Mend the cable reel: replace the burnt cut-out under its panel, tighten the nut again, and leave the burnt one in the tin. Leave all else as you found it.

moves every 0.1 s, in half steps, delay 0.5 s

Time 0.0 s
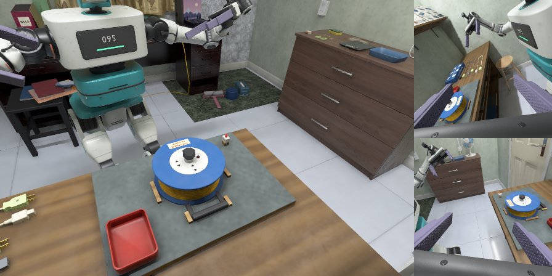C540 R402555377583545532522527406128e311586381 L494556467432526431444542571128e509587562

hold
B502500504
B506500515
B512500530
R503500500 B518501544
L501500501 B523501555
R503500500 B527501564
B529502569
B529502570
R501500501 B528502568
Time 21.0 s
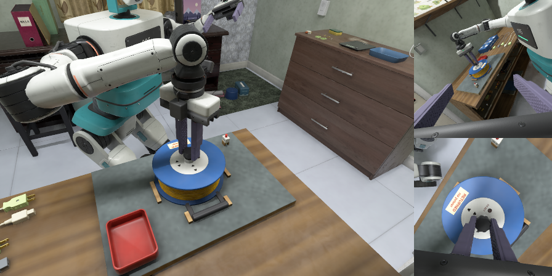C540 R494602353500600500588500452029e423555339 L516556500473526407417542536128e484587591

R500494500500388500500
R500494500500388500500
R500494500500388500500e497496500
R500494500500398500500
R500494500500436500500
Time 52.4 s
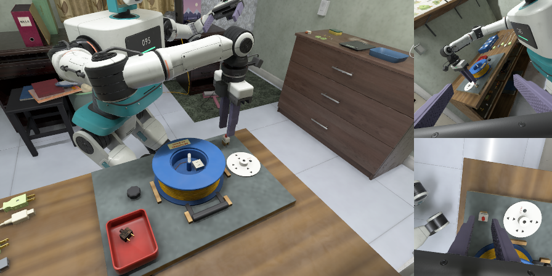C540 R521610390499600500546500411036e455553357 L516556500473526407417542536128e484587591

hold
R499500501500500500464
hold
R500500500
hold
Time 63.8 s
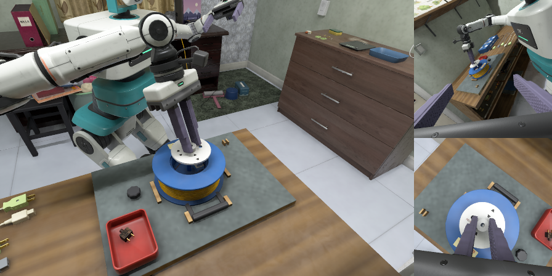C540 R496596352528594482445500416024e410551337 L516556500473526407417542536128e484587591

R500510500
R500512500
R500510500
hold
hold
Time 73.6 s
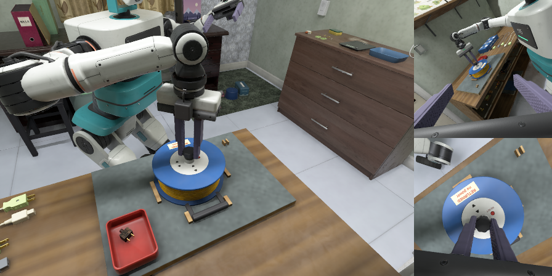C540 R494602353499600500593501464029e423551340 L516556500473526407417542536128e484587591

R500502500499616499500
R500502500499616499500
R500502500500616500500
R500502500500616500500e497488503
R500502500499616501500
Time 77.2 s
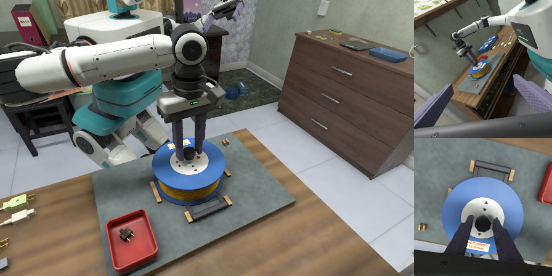C540 R494602353500600500420500439042e422547340 L516556500473526407417542536128e484587591

R500500500501388501500
R500500500500388500500
R500500500500390500500
R500500500499390501500
R500500500499388501500e504500501
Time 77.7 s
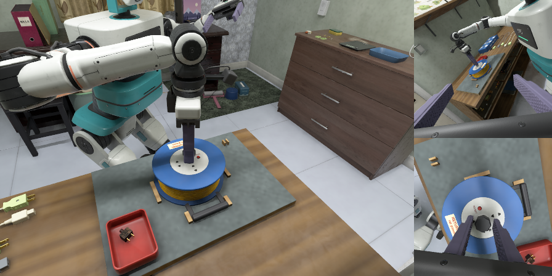C540 R494602353500600500515500401042e422550340 L516556500473526407417542536128e484587591

R500500500500388500500
R500500500500390500500
R500502500501414501460
R500500500501460501460
R500498500500490500460
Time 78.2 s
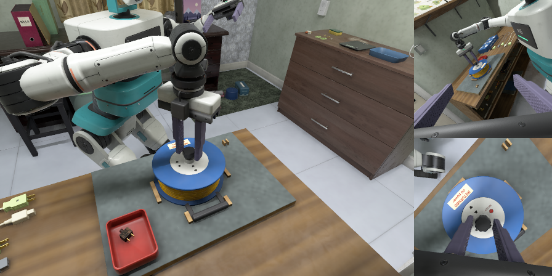C540 R494602353500600500594500466042e423551339 L516556500473526407417542536128e484587591

R500500500
R500500500500502500471
hold
R500500500500526500500
R500500500500570500500
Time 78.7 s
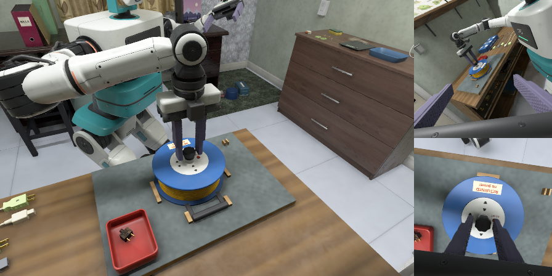C540 R494602353500600500589500545042e423553339 L516556500473526407417542536128e484587591

R500500500500600500500e499490501
R500500500500610500500
R500500500499612499500
R500500500500612500500
R500500500500612500500e499492501
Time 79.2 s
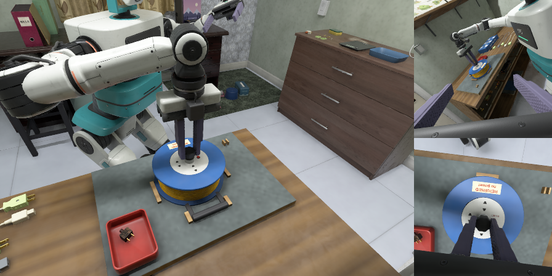C540 R494602353500600500592500538029e423552339 L516556500473526407417542536128e484587591

R500500500499612499500
R500500500500612500500
R500500500500610500500e500490503
R501500499497610500500
R501500499499612501500
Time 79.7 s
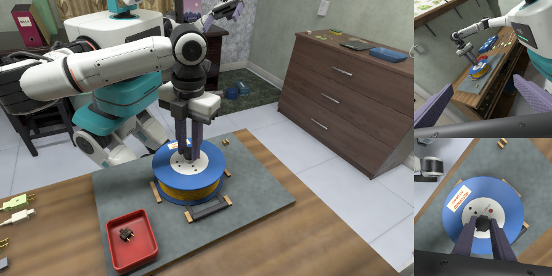C540 R494602353500600500581501441029e422551339 L516556500473526407417542536128e484587591

R501500499500612500500
R501500499499612499500
R501500499499612501500e497488503
R501500499500612500500
R501500499499612499500
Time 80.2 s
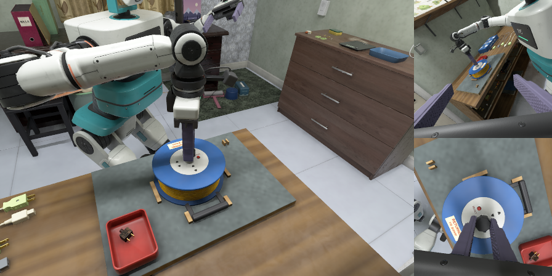C540 R494602353500600500487500401029e422549340 L516556500473526407417542536128e484587591

R501500499499612501500
R501500499499610501500e500490503
R499500499499610501500
R499500499500612500500
R499500499499612501500e499488504
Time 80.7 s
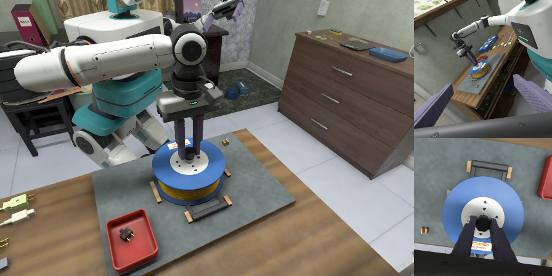C540 R494602353500600501407500464029e421547340 L516556500473526407417542536128e484587591

R499500499499586501500
R499500499500540500500
hold
hold
R499500499499500501513
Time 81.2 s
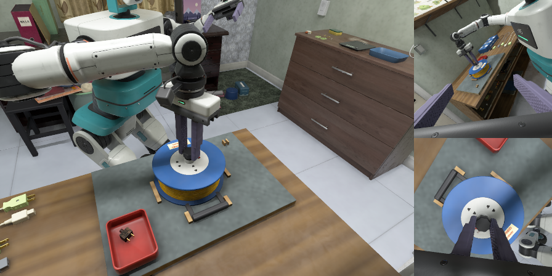C540 R494602353500600500424500565029e421545341 L516556500473526407417542536128e484587591

hold
hold
hold
hold
hold
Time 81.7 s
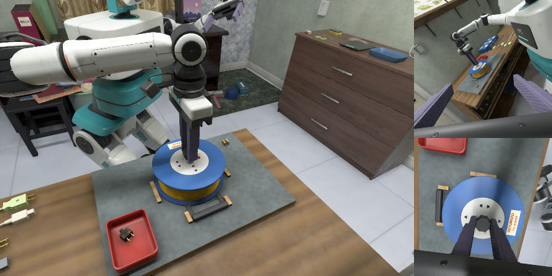C540 R494602353500600500454500589029e421544341 L516556500473526407417542536128e484587591

R501500501500492500500
R501500501500452500500
R500500500500412500500
R500500500500394500500
R500500500500390500500e501504499
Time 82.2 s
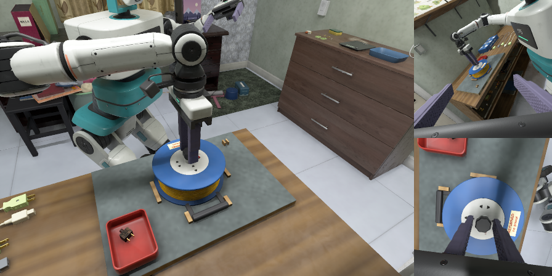C540 R494602353499600500455500589042e421544341 L516556500473526407417542536128e484587591

R500500500500390500500
R500500500500390500500
R500502500500390500500
R500500500500390500500
R500500500500390500500e500502500
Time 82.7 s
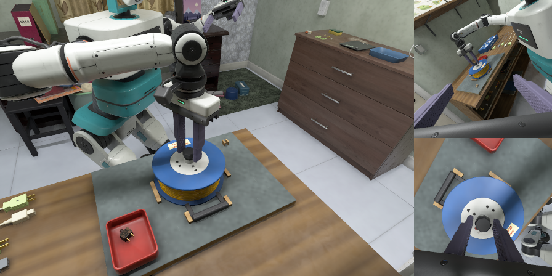C540 R494602353500600500414500551042e421546341 L516556500473526407417542536128e484587591

R500500500500390500500
R500498500500390500500
R500500500500390500500
R500502500499392501500
R500502500499392501500e503502500
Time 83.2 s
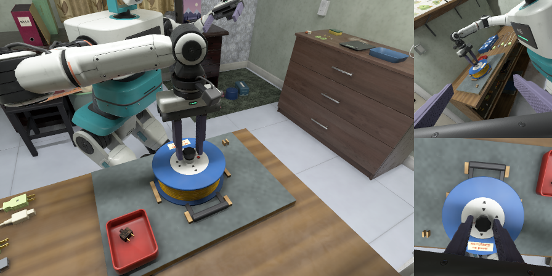C540 R494602353500600500414500450042e422548340 L516556500473526407417542536128e484587591

R500500500501390501500
R500498500501390501500
R500500500500390500500
R500500500500390500500e499504499
R500500500500390500500
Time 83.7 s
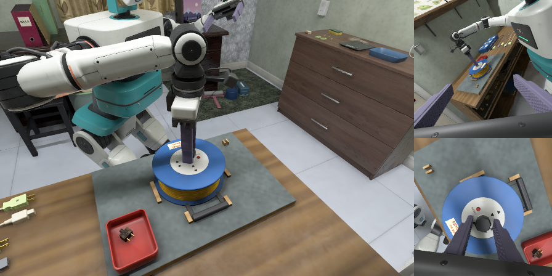C540 R494602353500600500501500400042e422550340 L516556500473526407417542536128e484587591

R500500500500390500500
R500502500500390503500
R500500500499390501500e504498501
R500500500500390500500
R500498500500390500500
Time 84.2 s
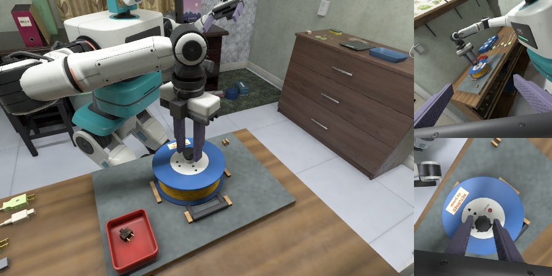C540 R494602353500600500588500452042e422551340 L516556500473526407417542536128e484587591

R500500500501390501500
R500500500501398501460
R500500500500438500460
R500500500500480500460
hold
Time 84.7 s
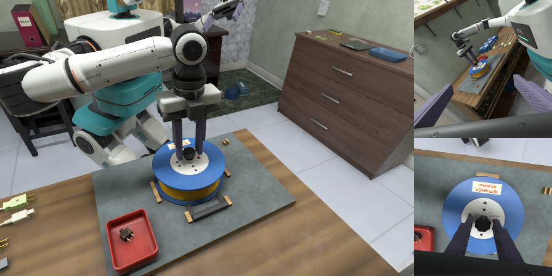C540 R494602353500600500585500553042e423552339 L516556500473526407417542536128e484587591

hold
R500502500500500500490
R500502500500508500490
R500502500499546501490e499492501
R500502500500588500500
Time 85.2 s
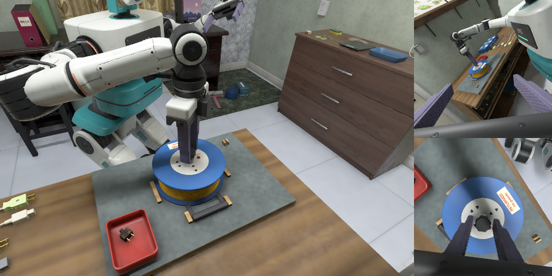C540 R494602353500600500531500595042e423554339 L516556500473526407417542536128e484587591

R500502500499606499500
R500502500499610501500
R500502500500610500500
R500502500499610499500e496488502
R500502500499610501500
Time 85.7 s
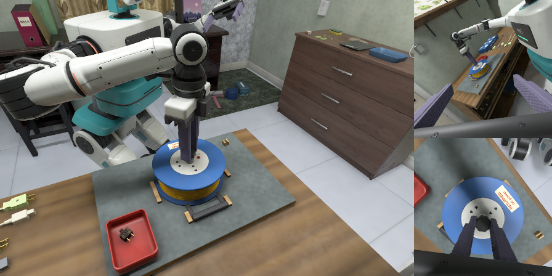C540 R494602353500600500545500589029e423553339 L516556500473526407417542536128e484587591

R500502500499610501500
R500502500499610501500
R500502500500610500500
R500502500500610500500
R500502500499610501500e500488503
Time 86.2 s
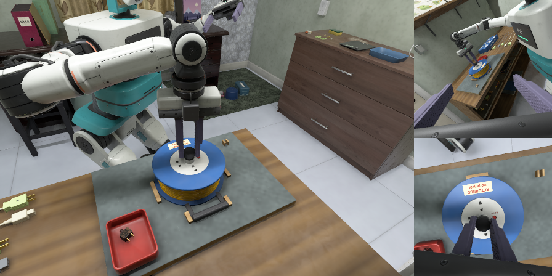C540 R494602353500600500600500506029e422552339 L516556500473526407417542536128e484587591

R500502500500610500500
R500502500500610500500
R500502500500610500500
R500502500500610500500
R500502500500610500500e497488503
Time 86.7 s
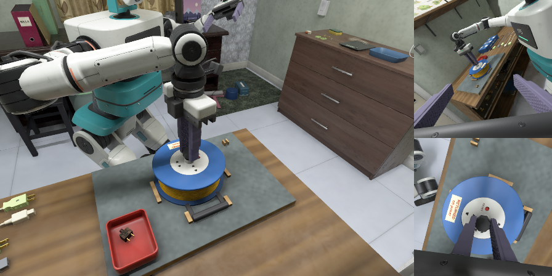C540 R494602353500600500554500416029e422551340 L516556500473526407417542536128e484587591

R500502500500610500500
R500502500500610500500
R500502500500610500500
R500502500500610500500
R500502500500610500500e497488503
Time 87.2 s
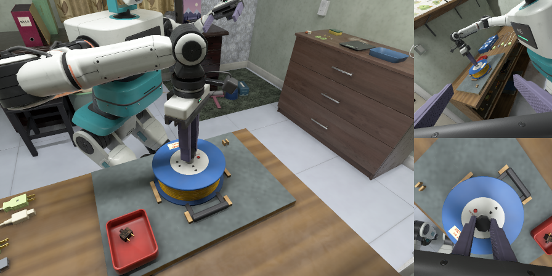C540 R494602353500600500454500411029e422549340 L516556500473526407417542536128e484587591

R500502500500610500500
R500502500500610500500
R500502500500610500500
R500502500500602500500
R500502500500564500500
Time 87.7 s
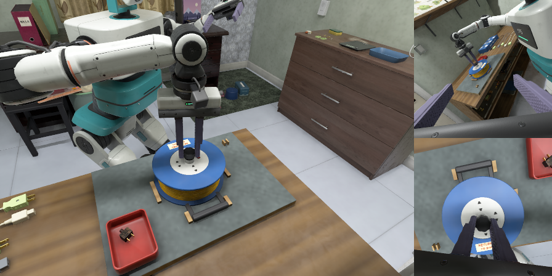C540 R494602353500600500400500497029e421547340 L516556500473526407417542536128e484587591

hold
hold
hold
R500500500500500500513
hold
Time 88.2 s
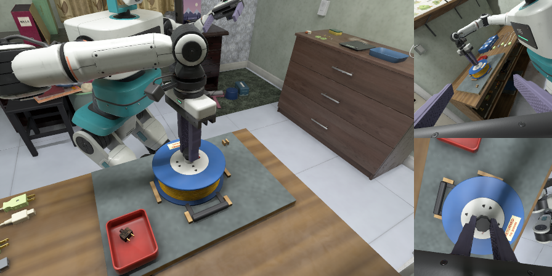C540 R494602353500600500446500584029e421545341 L516556500473526407417542536128e484587591

hold
hold
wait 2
R500500500500474500500
R500500500500430500500e500500500
R500502500500400500500
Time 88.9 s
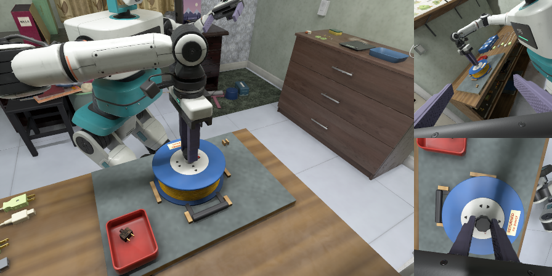C540 R494602353500600500455500589041e421545341 L516556500473526407417542536128e484587591

R500500500500390500500
R499500499500390500500
R500500500500390500500
R500500500500390500500e500502500
R500500500500390500500
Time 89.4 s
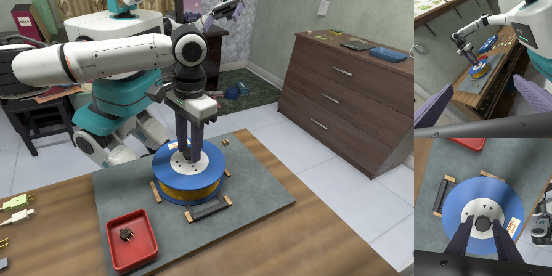C540 R494602353500600500427499568042e421545341 L516556500473526407417542536128e484587591

R500500500500390500500
R500500500500390500500
R500500500500390500500
R500500500500392500500e499502499
R500500500500392500500
